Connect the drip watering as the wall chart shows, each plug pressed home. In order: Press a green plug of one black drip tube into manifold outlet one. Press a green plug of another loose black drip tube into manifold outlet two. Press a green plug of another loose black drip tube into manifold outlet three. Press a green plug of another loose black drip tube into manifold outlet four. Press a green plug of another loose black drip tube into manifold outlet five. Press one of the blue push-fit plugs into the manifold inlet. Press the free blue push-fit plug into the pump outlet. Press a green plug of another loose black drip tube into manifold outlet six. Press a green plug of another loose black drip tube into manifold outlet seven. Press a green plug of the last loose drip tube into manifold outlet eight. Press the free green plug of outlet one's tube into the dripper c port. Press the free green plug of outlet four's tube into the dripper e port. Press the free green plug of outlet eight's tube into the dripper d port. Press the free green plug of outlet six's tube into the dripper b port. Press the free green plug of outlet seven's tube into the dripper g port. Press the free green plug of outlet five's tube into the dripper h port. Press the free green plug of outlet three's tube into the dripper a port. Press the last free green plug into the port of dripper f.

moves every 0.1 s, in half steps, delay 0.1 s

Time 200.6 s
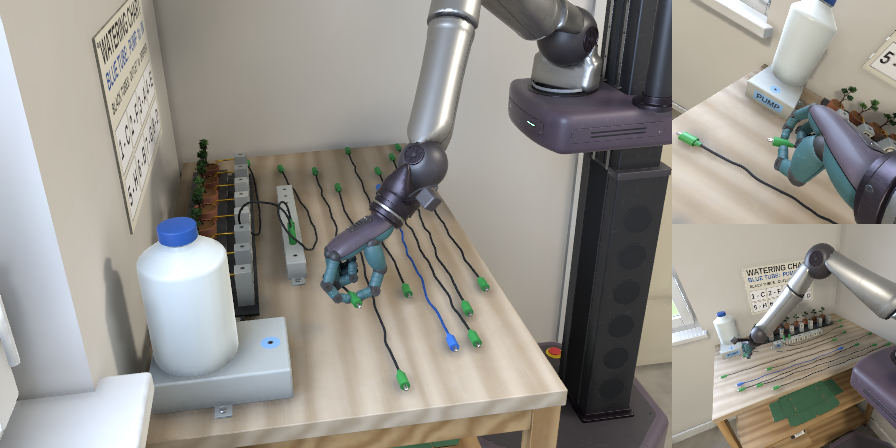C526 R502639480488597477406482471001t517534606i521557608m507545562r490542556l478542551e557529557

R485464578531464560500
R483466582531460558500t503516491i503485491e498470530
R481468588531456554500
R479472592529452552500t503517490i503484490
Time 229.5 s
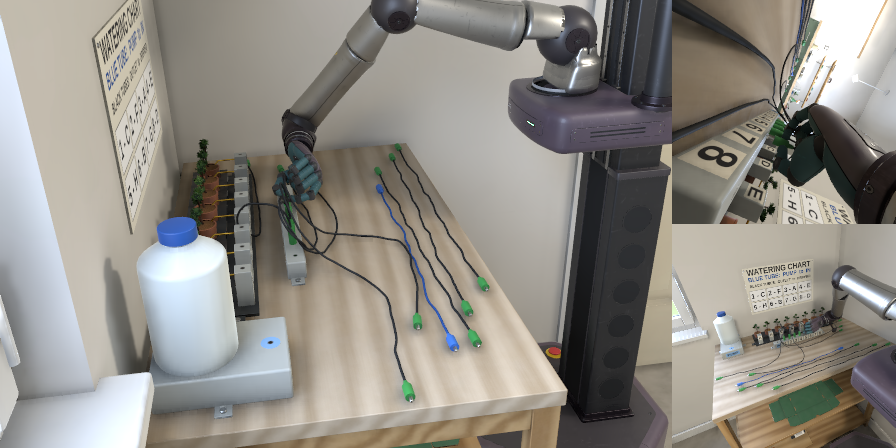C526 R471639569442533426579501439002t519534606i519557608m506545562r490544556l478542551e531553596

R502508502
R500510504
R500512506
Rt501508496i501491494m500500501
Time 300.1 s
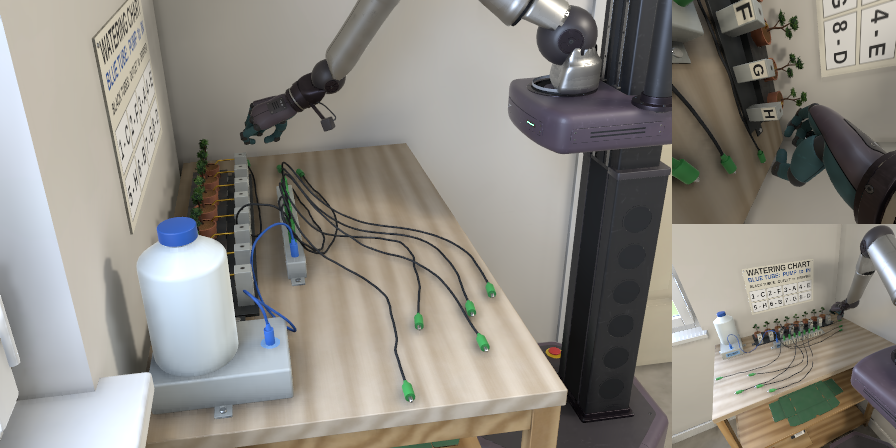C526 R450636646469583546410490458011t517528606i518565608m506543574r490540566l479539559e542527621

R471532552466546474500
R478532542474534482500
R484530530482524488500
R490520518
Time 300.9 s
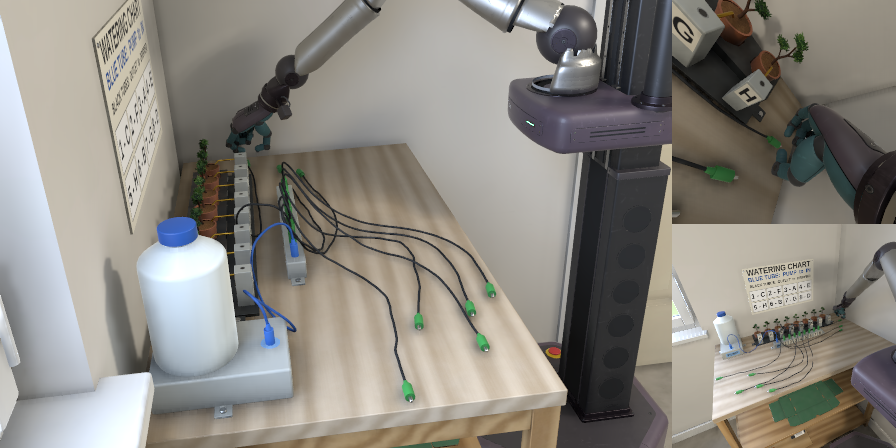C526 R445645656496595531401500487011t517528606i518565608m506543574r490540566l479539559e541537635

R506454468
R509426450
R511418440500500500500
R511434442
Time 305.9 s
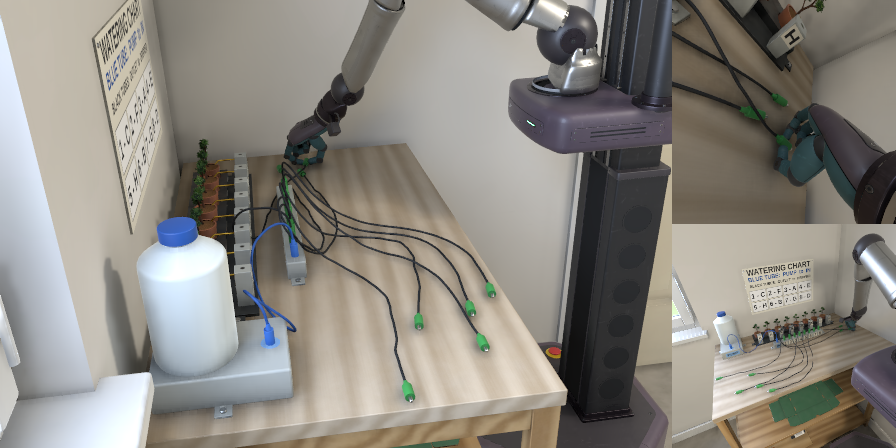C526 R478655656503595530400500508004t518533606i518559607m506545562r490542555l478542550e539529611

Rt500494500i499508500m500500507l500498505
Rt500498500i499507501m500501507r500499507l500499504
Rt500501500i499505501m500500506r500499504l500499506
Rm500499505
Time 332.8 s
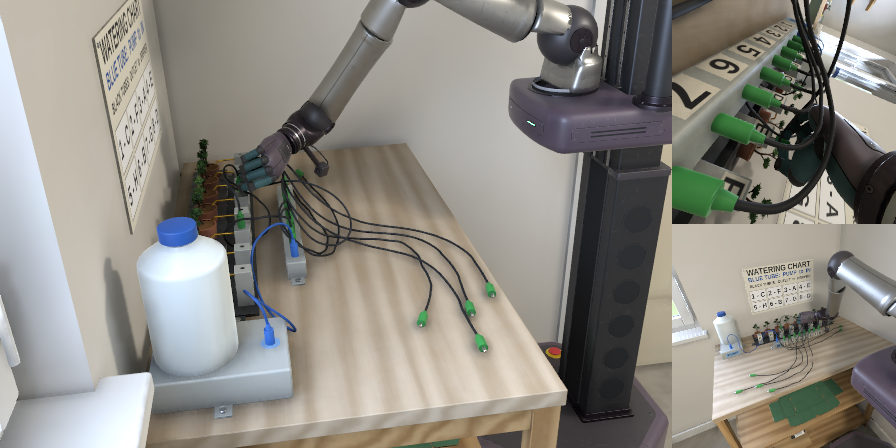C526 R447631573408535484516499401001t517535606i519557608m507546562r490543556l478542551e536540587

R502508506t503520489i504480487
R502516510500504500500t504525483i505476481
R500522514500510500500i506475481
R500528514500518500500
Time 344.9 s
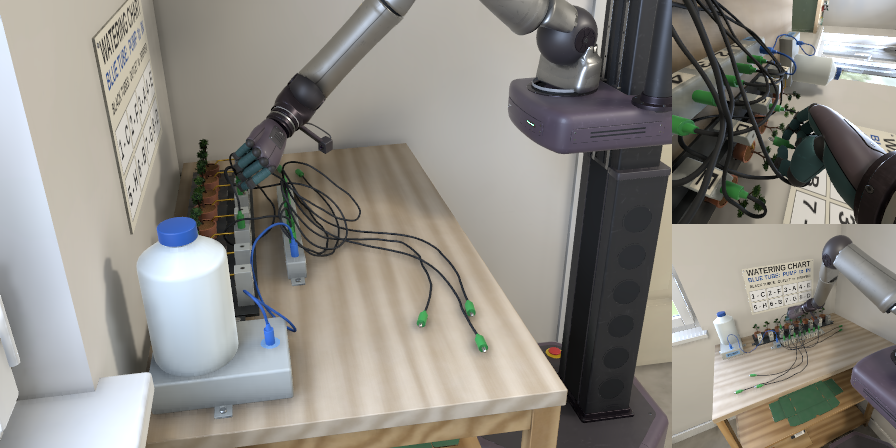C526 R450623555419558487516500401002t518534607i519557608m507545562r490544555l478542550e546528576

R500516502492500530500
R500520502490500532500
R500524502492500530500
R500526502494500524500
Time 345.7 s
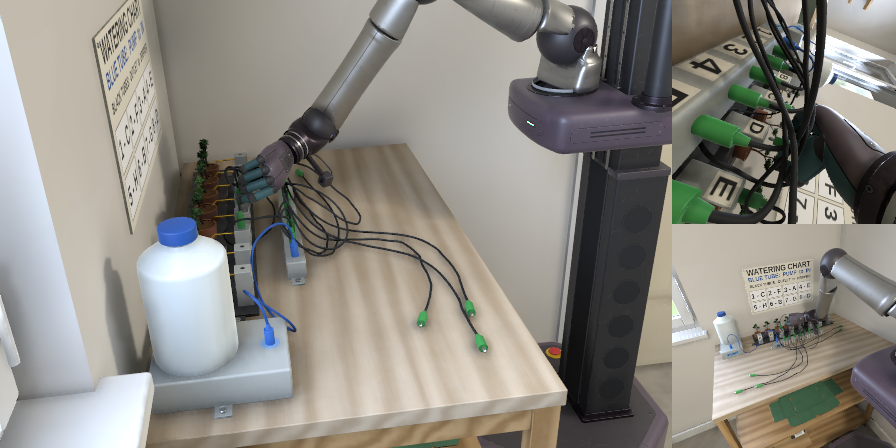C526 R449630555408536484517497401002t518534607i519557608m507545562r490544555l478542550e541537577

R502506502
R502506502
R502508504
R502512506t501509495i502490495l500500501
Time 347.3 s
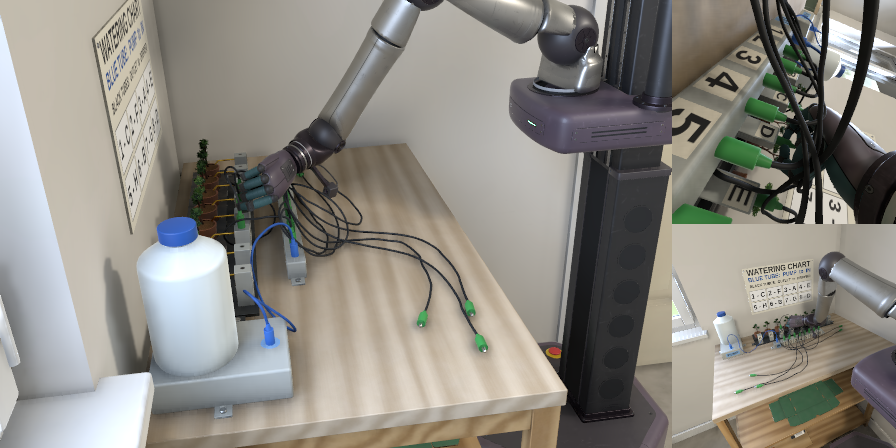C526 R449633555406534497502496400000t515536605i518558608m507545562r490544556l478542551e541539575

R506526514502538498500
R504526514
R504526516
hold
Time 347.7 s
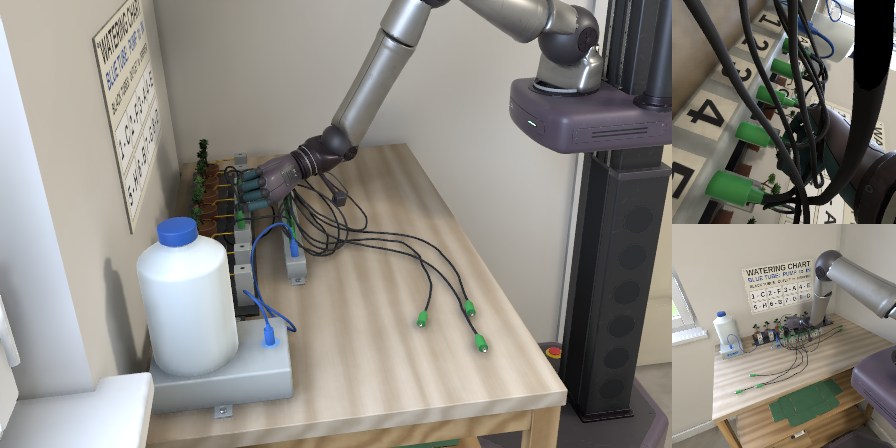C526 R449634556407534511486495401000t514537605i518558608m507545562r490544556l478542551e543538571

hold
R504524516
R504520512t507523484i506474482
R502504500t506516490i504482488m500499503r500498502l501499502
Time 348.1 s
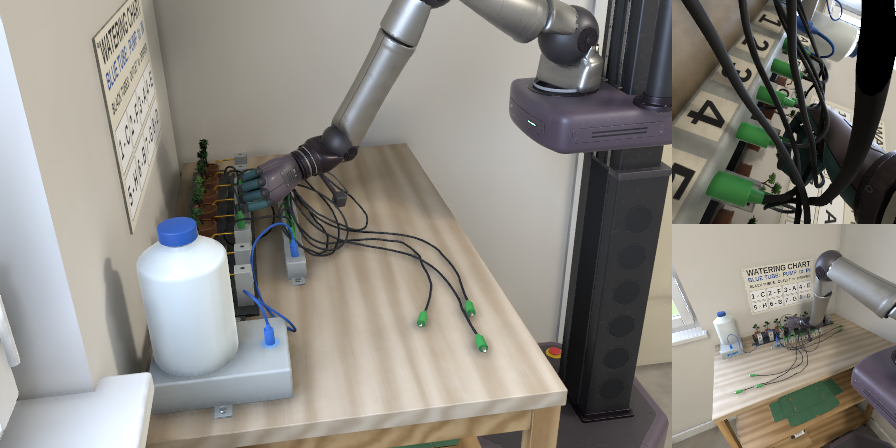C526 R449634556407535512486495401000t514537605i518558608m507545562r490544556l478542551e543538571

R500490490t504502498i501496497m500499506r500499503l501499503
R500488490t503493502i499507500m500499510r500496507l501498507
R502490492502500500500t502492502i499509500m500501507r500498507l501498506
R504492494t501492502i498509501
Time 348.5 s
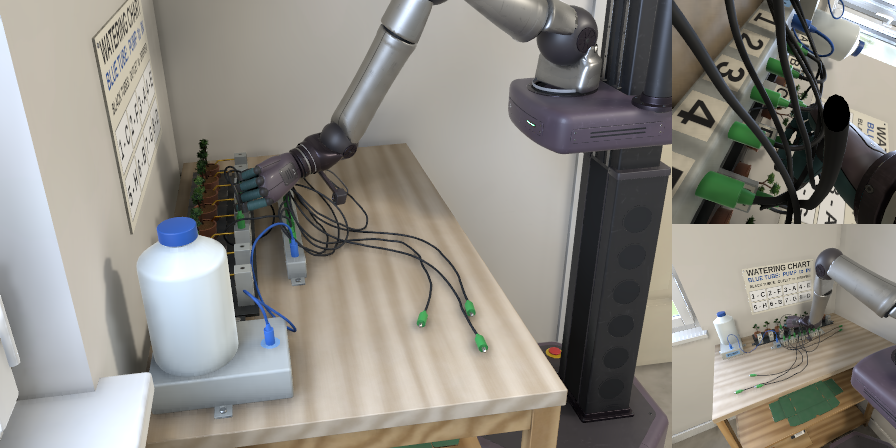C526 R449633555408536513485497401008t517531607i518563607m507544571r490540563l479540557e544536570

R510494498t501495500i500504500m499500502r500501503l500499502
R520494500i500500501m500499502r500500502
R530492498t500501499i500499500l500500501
R538486498i500499500m500499501
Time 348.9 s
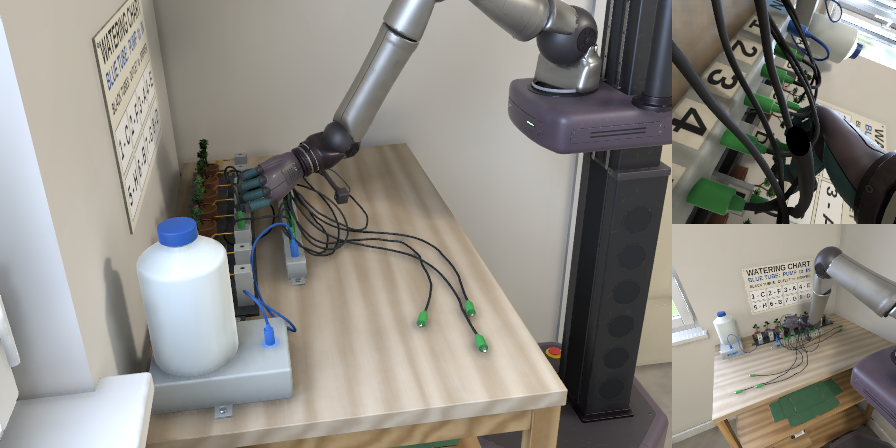C526 R452632554407536513485497401014t518526607i517566608m506544574r490540566l478539559e546534569

R536482498t499503500
R526484500
hold
hold
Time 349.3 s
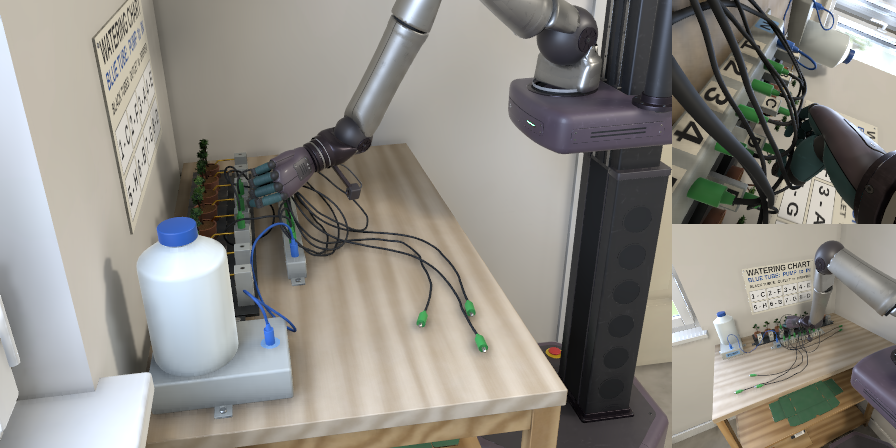C526 R456629553407536513485497401011t517529607i518566608m506543574r490540566l478539560e548531568

R502500502
hold
R504494500
R510470498
R522442488500500496500
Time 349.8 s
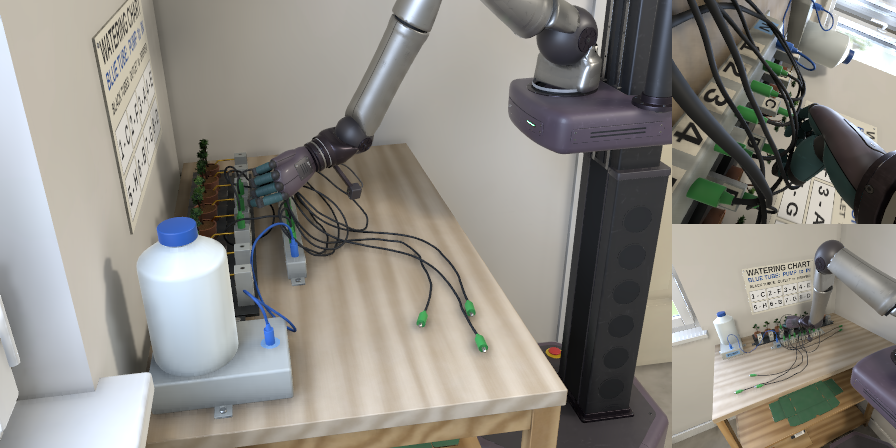C526 R457628553407536513485497401011t517529607i518566608m506543574r490540566l479539560e549530568

R550418465498500480500
R577412439496500462500
R601428417493498446500
R611450407491500440500
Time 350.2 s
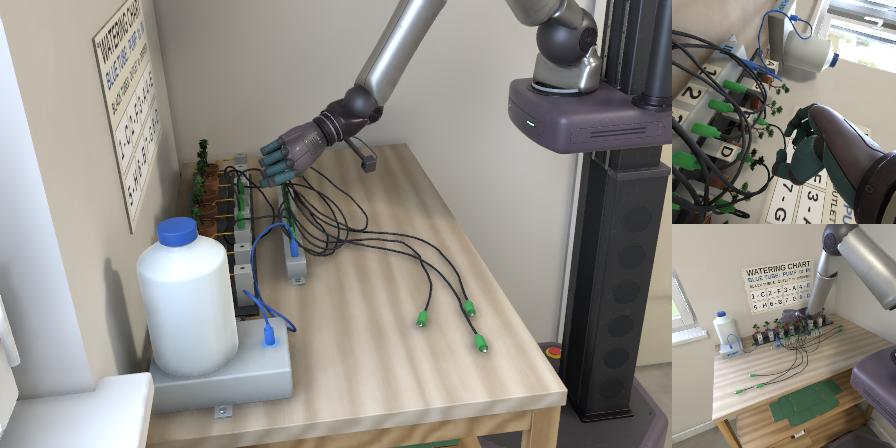C526 R468615543416552511485497401011t517529607i518566608m506543574r490540566l479539560e562512572

R613474401489510438500
R613488399489522438500
R613500399487534438500
R611510401483544442500
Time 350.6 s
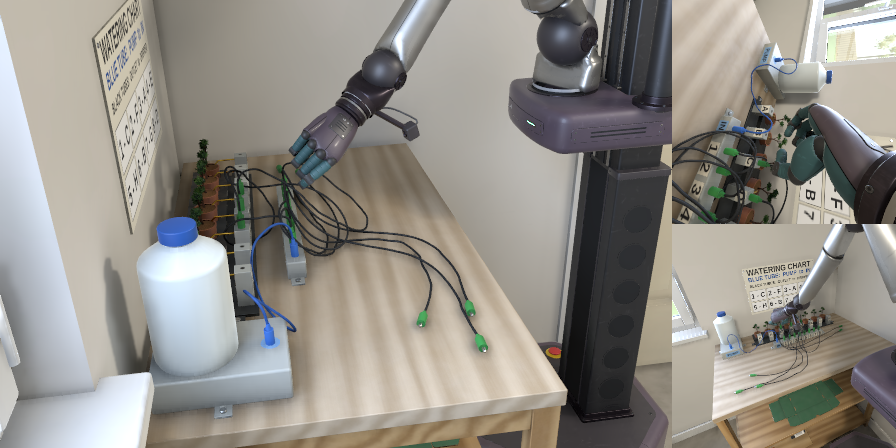C526 R489613525442580514474498404011t517529607i518566608m506543574r490540566l479539560e572503575

R609518405479550446500
R605524407477552450500
R603528411474554454500
R599530413472556458500
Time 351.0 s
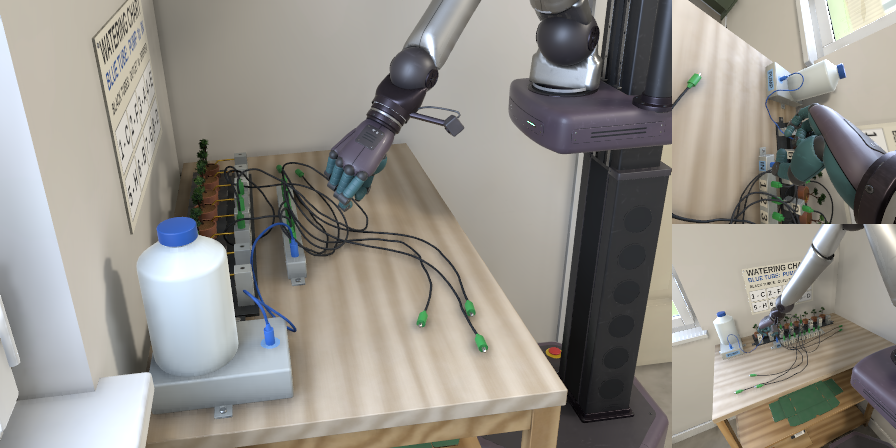C526 R509618508475596515444498417011t517529607i518566608m506543574r490540566l479539560e583504562

R599536415468558460500
R597540417466558464500
R595546417464560468500
R597550417462560474500
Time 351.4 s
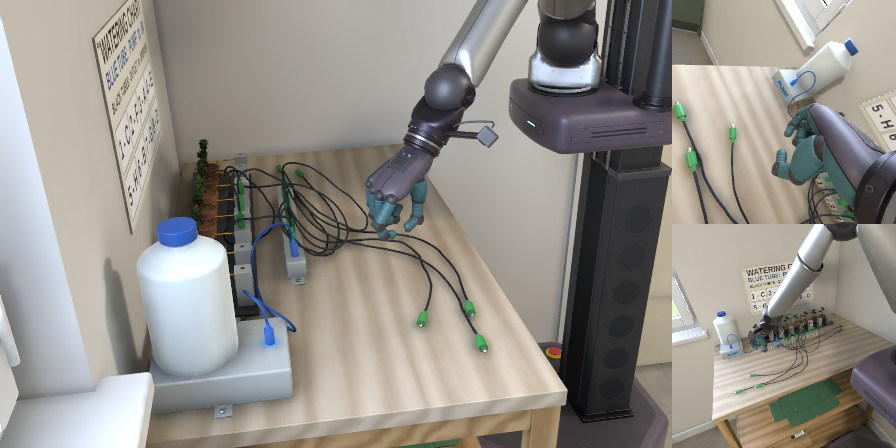C526 R526625492500600498418499442011t517529607i518566608m506543574r490540566l479539560e595509549

R599558415460560478500
R599564417460558482500
R589568423462552486500
R577564433468542490500
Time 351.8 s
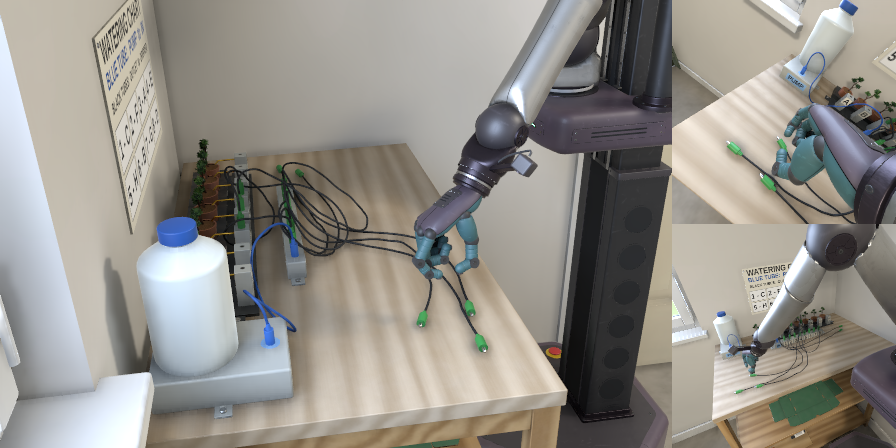C526 R544636475507596473403500475011t517529607i518566608m506543574r490540566l479539560e614522534

R560554451478528496500
R542542468486516498500
R522524482
hold
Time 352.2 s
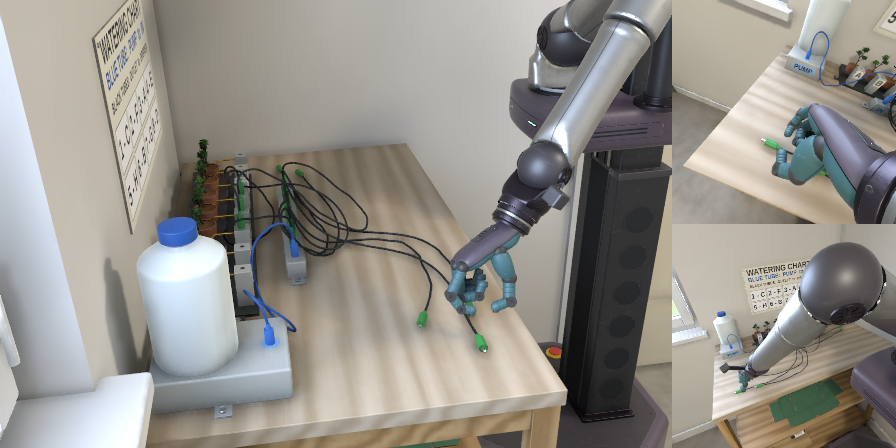C526 R552645467505592462401500488011t517529607i518566608m506543574r490540566l479539560e626534528

R502502500
hold
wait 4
R498498504
hold
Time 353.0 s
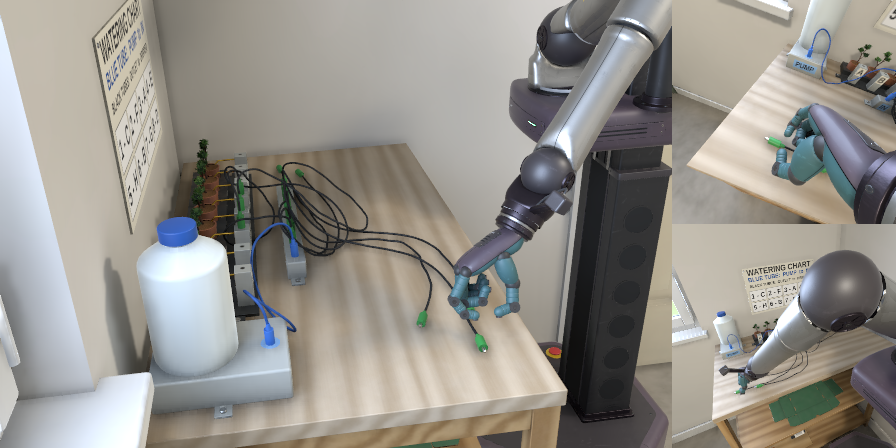C526 R552645467505592462401500488011t517529607i518566608m506543574r490540566l479539560e626534528

hold
hold
R494512494500506500500
R488526486500512500500
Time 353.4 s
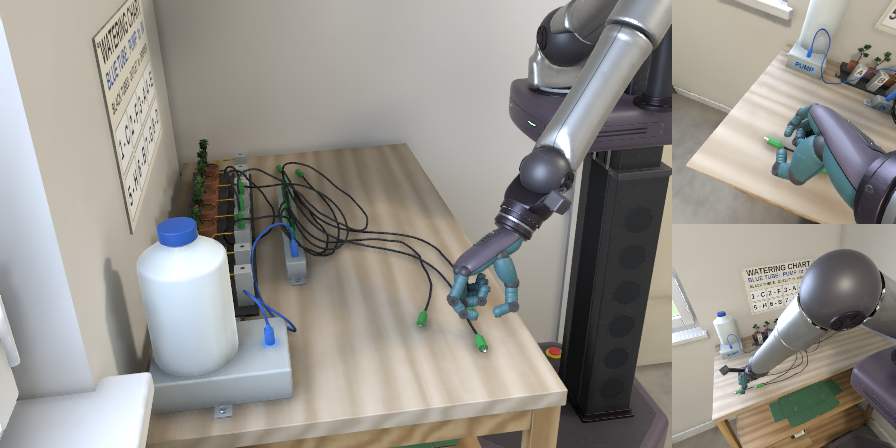C526 R552645467505592462401500488011t517529607i518566608m506543574r490540566l479539560e627535527

R488538484500516500500
R492540486500514500500t500503500i500495500
R494536494
R496530500t500503499i500495500
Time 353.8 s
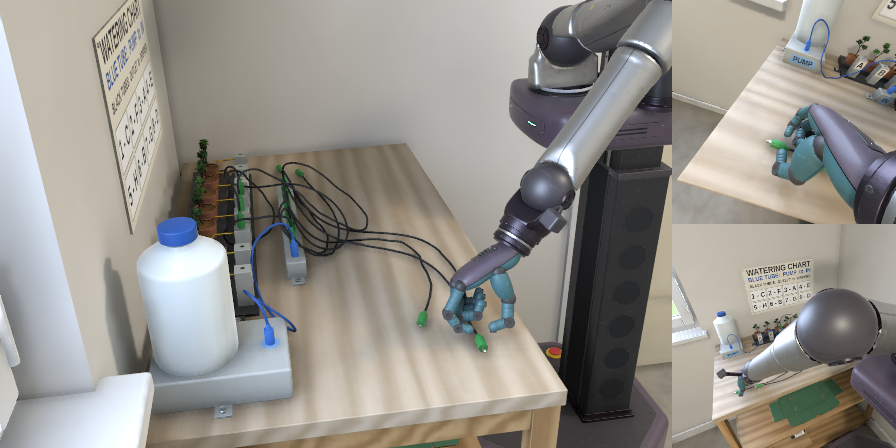C526 R550652464502592462400500496008t517530607i518564608m506543574r490540566l479539560e633548524

R498520502t500503500i500495500
R500512502t500502500i500495500
R502506502t500502500i500495500
Rt501502498i501496497
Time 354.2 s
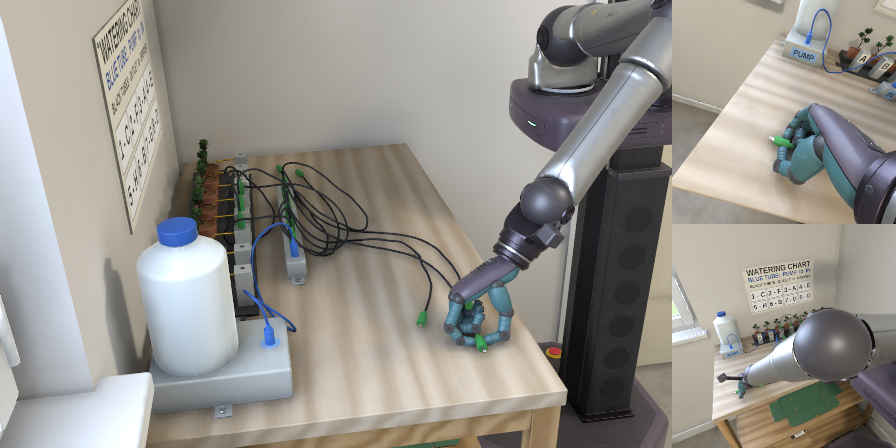C526 R549655464501592462400500497003t517533607i518559608m506543574r490540566l479539560e632550523

Rt502513493i503487492m500500498r500500497l500500498
R502504502t503522486i505480485m500500497l501500497
Rt503524485i505479484m500500497r500500497
Rt503525485i505478485m500500497r500500497l501501497
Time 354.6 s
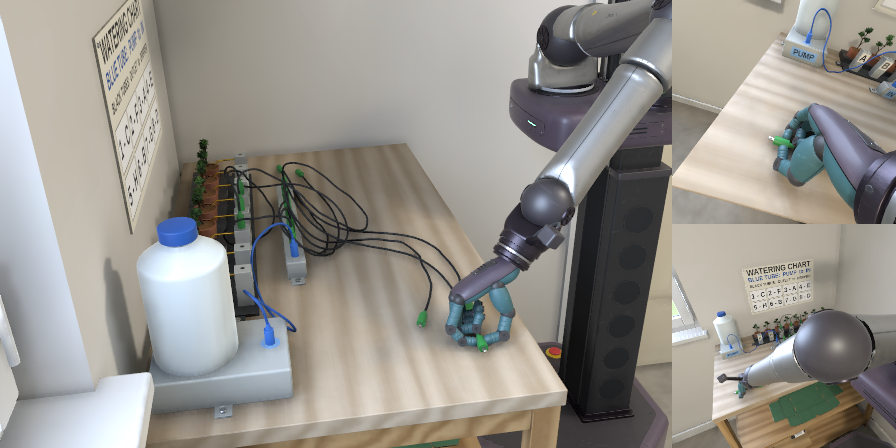C526 R549655464501592462400500497001t518534605i519557606m506543572r490540564l479539557e633550523

Rm500500497r500500497
Rm500500497r500500497l500500498
Rt503524484i505477484m500500497r500500497l500500498
R500500502t503523485i505478485m500500497l500500498
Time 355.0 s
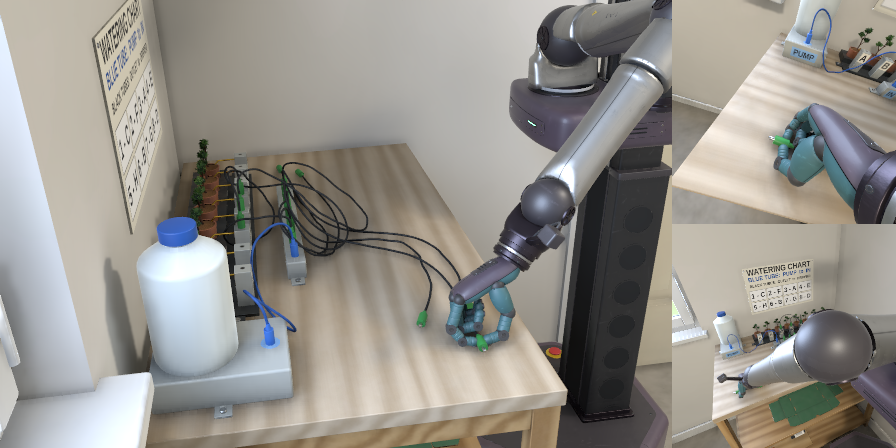C526 R549655464501592462400500497000t518535605i519557607m506543568r490540560l479540555e633550523

R498486504t502520487i504480487m500500497r500501497l500501498
R490466508t502519489i504481488m500500497l500501498
R470440520504494502500t502517490i504483489
R446424537510488506500t501513493i502487492m500501497r500501498l500501498
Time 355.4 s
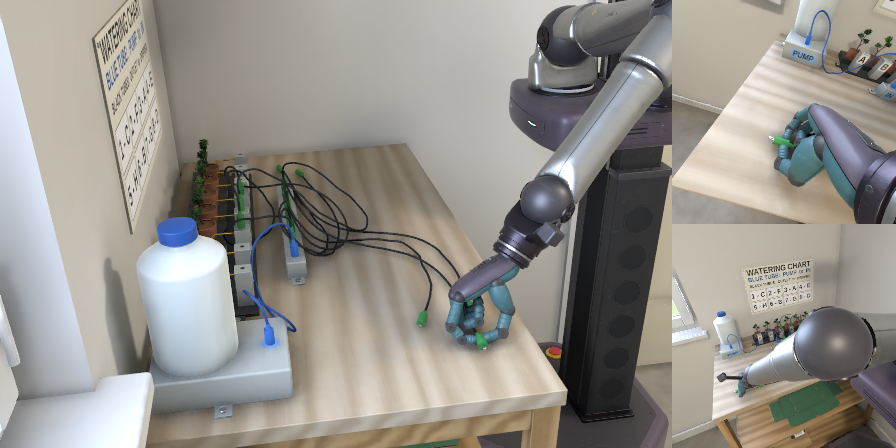C526 R548652465501592462400500497000t518535606i519557607m506543564r490541557l478541552e631546524

R423418551520474514500t501508495i502491495l500501498
R409418561528460520500t501506496i501492496
R403426567534450526500t501507496m500501499r499502499
R401434569536448530500i501492496m500501500
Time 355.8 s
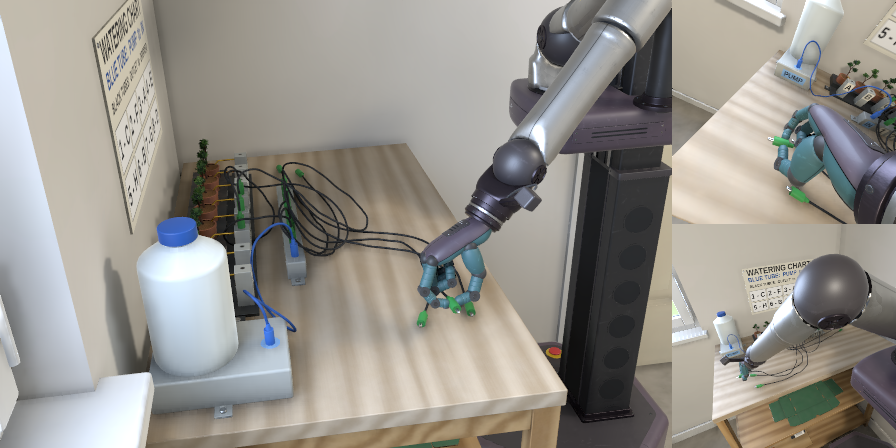C526 R535638474499597474402493479001t518534606i519557608m506544562r490542556l478542550e614528530

R401444567536448534500l500500501
R403450567534448536500
R401456567532446536500t501509495i501490494
R401460567530446536500t501511494i501488493
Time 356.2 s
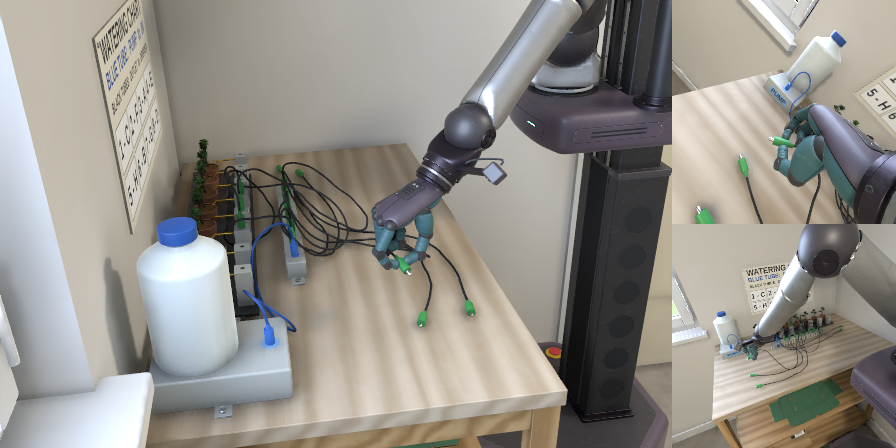C526 R517629486484599494417483447002t518534606i520557608m506545562r490543555l478542551e597518540

R399466567530446538500t501513493i502487492
R399470565530448538500t502514492i503486491
R399476565530448538500t502516491i503485490
R399480563528448538500
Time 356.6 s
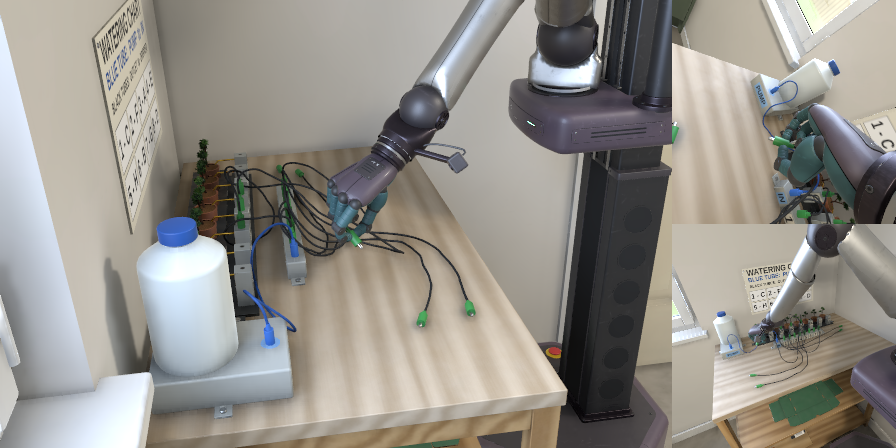C526 R498623498463593504443481420001t518534606i519557607m506545562r490543555l478542551e579514552

R399486561526446540500i503485491
R399490559526446540500e413516561
R399498555524446542500e419528553
R401502551522448542500
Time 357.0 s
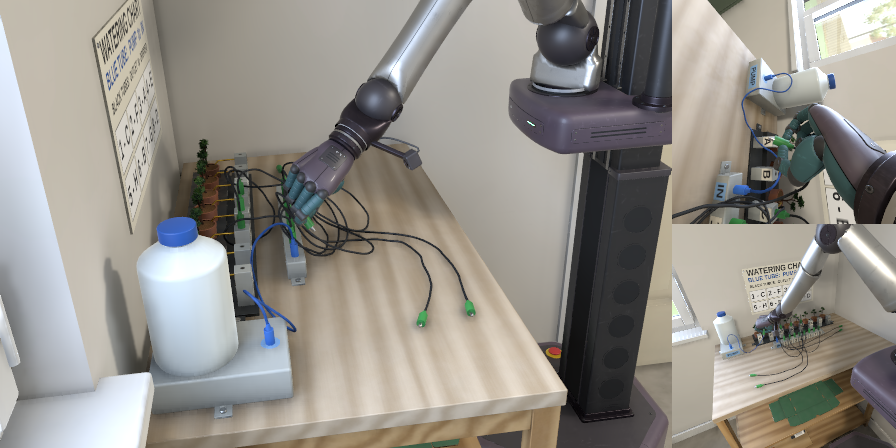C526 R478620509440580503477487404001t518534606i519557607m506545562r490543555l478542551e564516563

R408510545518452538500
R418512537514458534500
R434514527510468526500
R452514518506478520500
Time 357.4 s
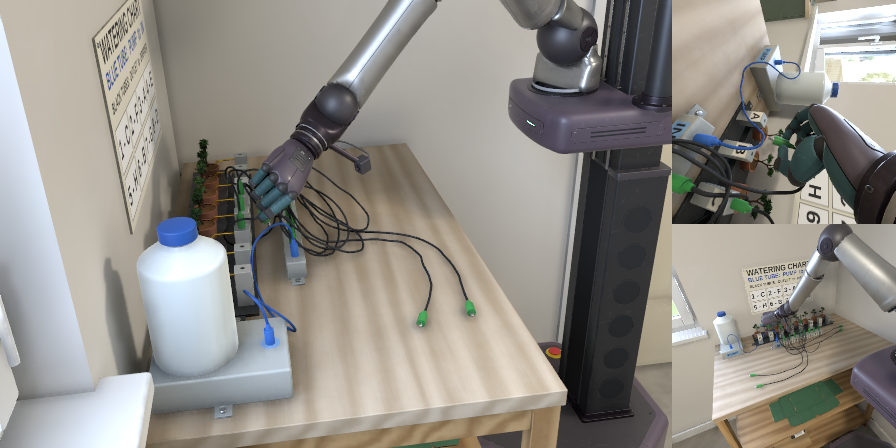C526 R461622516424565492507496400001t518534606i519557607m506545562r490543555l478542551e553524569

R470510510504486512500t502514492i503487492
R482506506502492508500t501509495i502491495l501500500
Rt501506497i501493497
R496500504500498502500
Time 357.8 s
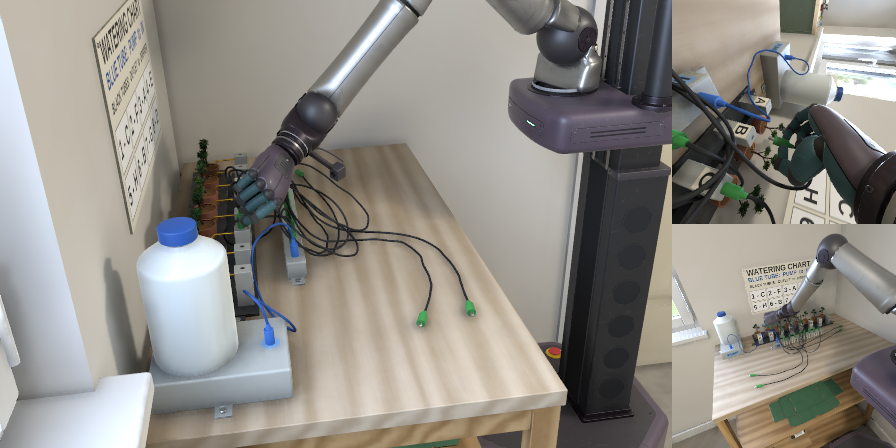C526 R455623517420559487515500401002t518534606i519557607m506545562r490543555l478542551e550528570

hold
hold
hold
hold
hold
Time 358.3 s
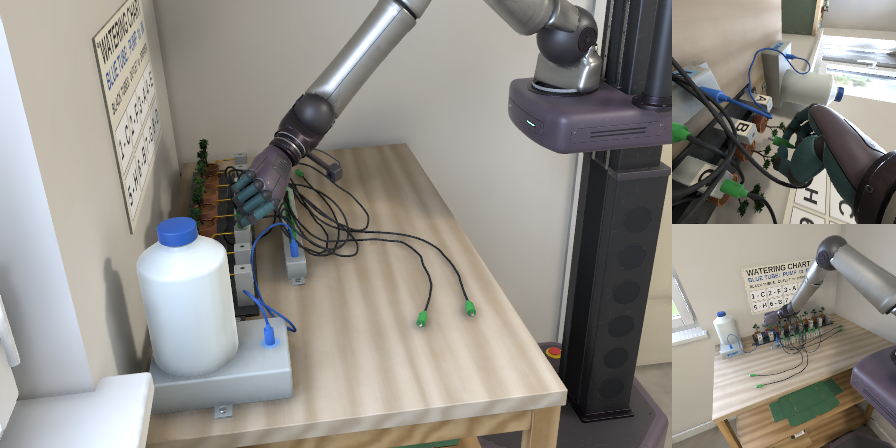C526 R455624517420559487516500401002t518534606i518557608m506545562r490543555l478542551e549528570

R504498500
hold
hold
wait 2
R502502502496500512500
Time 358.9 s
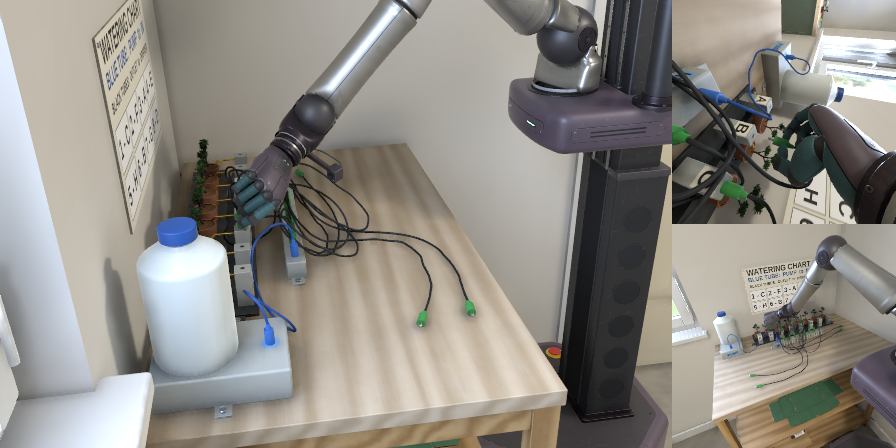C526 R455624517420559487516500401002t518534606i518557608m506545562r490543555l478542551e549528570

R500508502492500522500
R500516502490500532500
R498520502488500534500
R498522502490502532500
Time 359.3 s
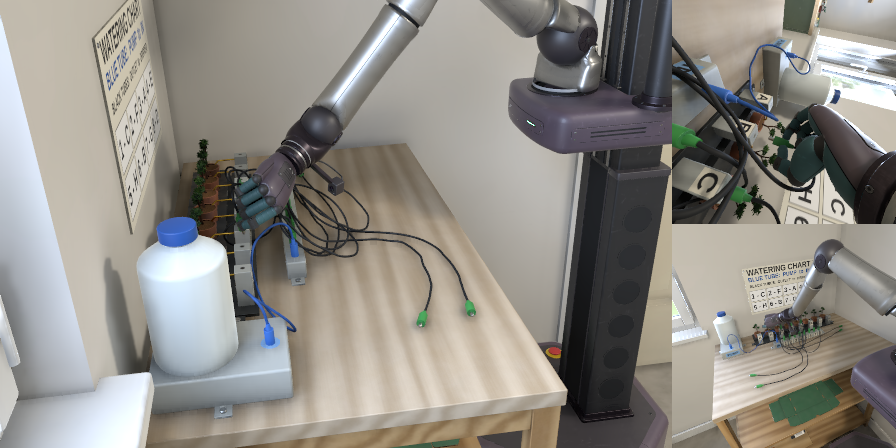C526 R455625517412545484517498401002t518534606i518557608m506545562r490543555l478542551e548532567

R500524502492502524500
R500520504496502516500i502492496
R500514504
R502508504
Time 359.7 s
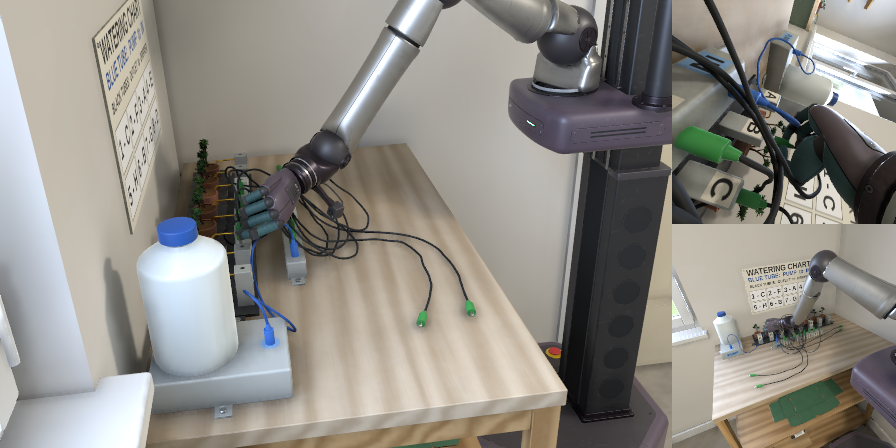C526 R454629517407534484516496401002t518534606i519557608m506545562r490543555l478542551e547538564

R502504502
R502506502
R502508502
R502510506
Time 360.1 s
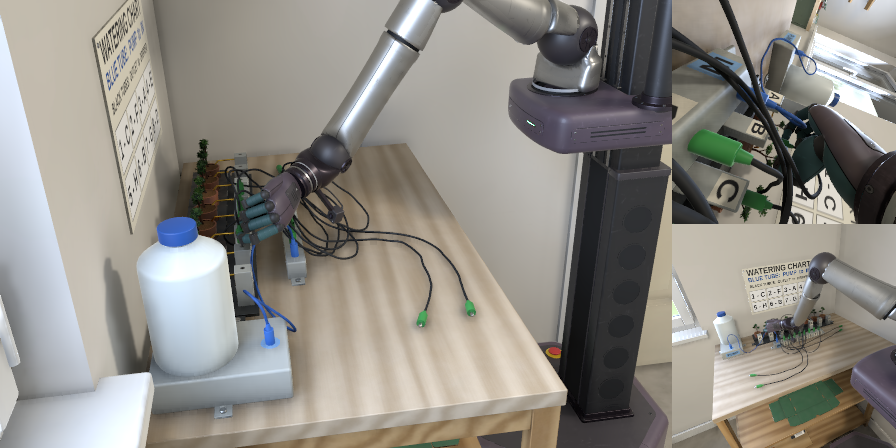C526 R454630517407534484516496401002t518534606i520557608m506545562r490543555l478542551e546539564

R502512508t501507497i501491495
Rt501509496i501490494
Rt501511495i501488493
Rt502512494i502487492
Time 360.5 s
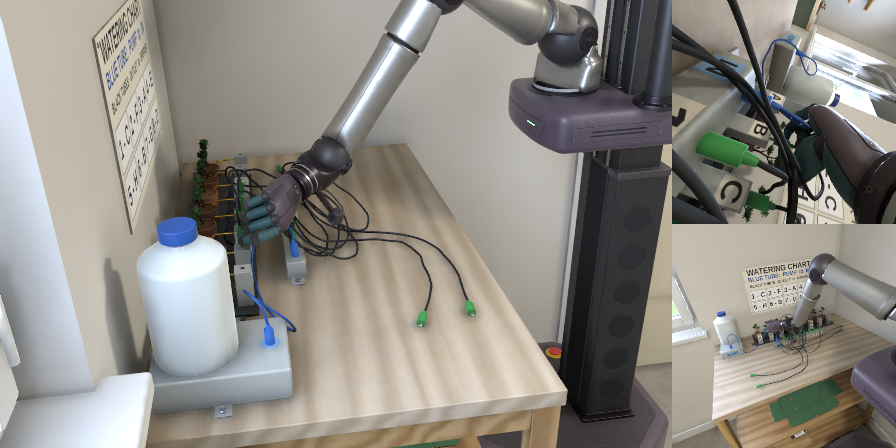C526 R454631517407534484516496401002t517534606i518557608m506545562r490543555l478542551e546539564

Rt503514493i503486491
Rt503515492i503484490
R502508506t504518490i504482488m500500501r500500501
R500516510502504500500t504523485i505478483
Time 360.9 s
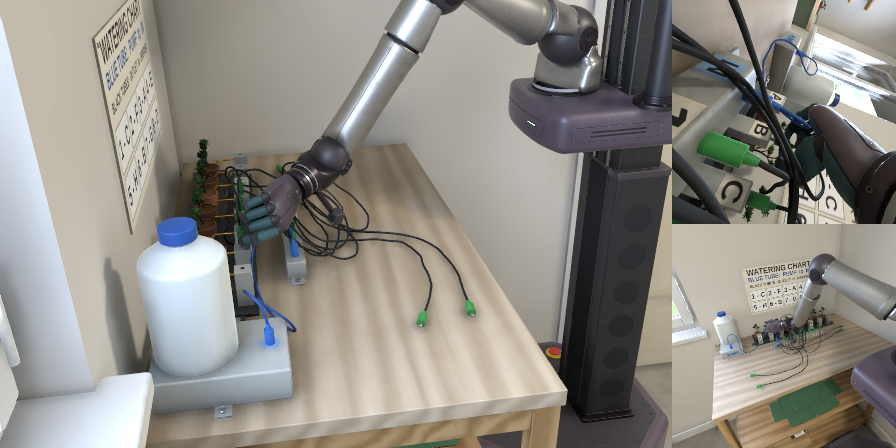C526 R454631517407534484516496401001t517535605i519557607m506545562r490543556l478542551e546539564

R500524514502508500500t505524484i505477482
R502530514502518498500t505525484i506476482
R502534514502528498500t505524485
R506534514502540498500t505524484r500500499
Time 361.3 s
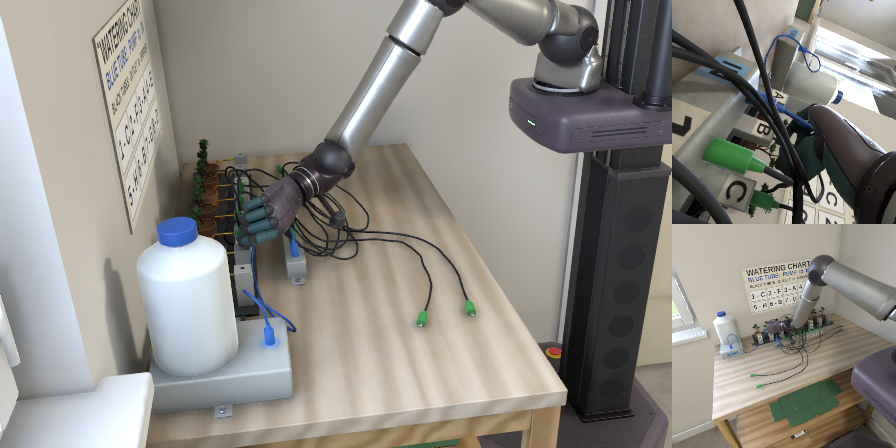C526 R454632518406533491507495400000t516536605i518558608m506545563r490543556l478542551e547540562

R506536514502548498500
R508534514504538498500
hold
hold
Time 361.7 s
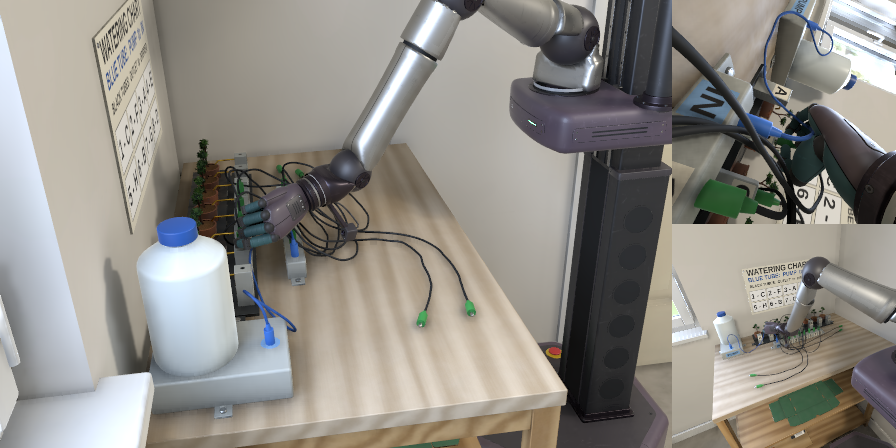C526 R454633518406533511486495401000t515537605i518558608m506545563r490543556l478542551e552541555

hold
hold
R502506502t506521487i506476484r500500501l500500501
R502490490t504510496i503487492m500499505r500499504l500500503
R500488488502500498500t503497501i500502498m500499508r500498509l501498506
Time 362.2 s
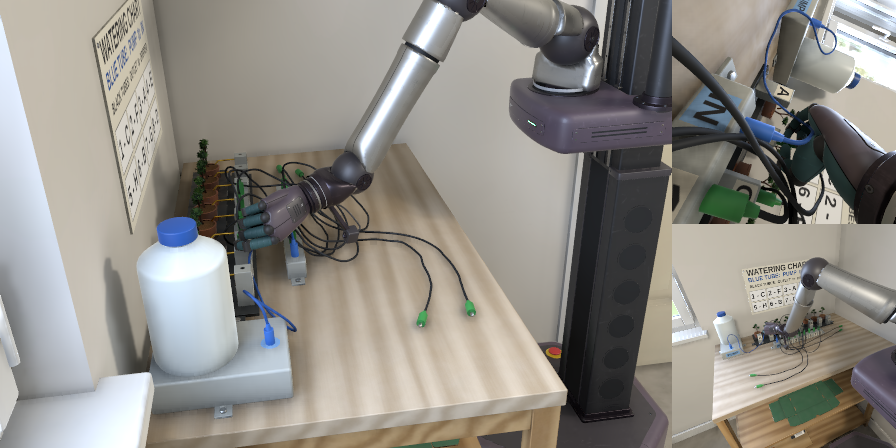C526 R454633518407534513485496401000t515537605i518558608m506545563r490543556l478542551e552540554

Rt502492501i499508500m500501508r500499506l501498507
R504492494t501492501i499509500m500500507
R508494496t500493501i499507501m500499504r500500502l500499503
R520494498i500502500
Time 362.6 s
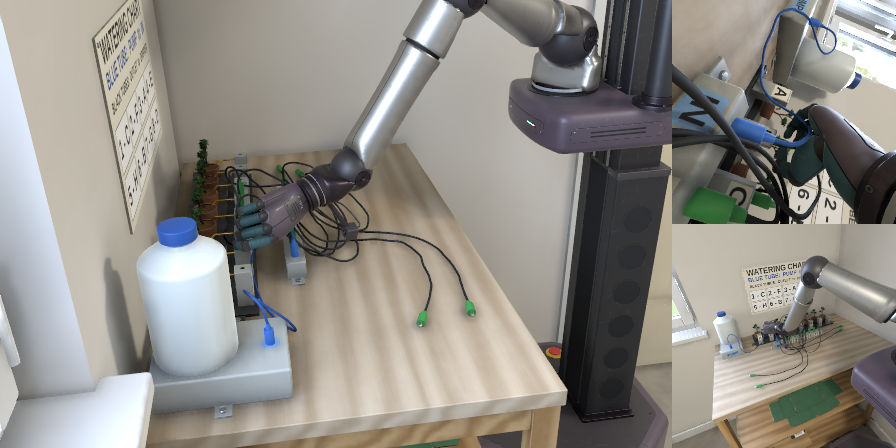C526 R454632517407534513485496401012t518528607i518565607m506545573r490541563l479540558e553540554

R530492500t500498500
R538484498i500499500r500499501
R538480498t500501500r500499501
R526482498
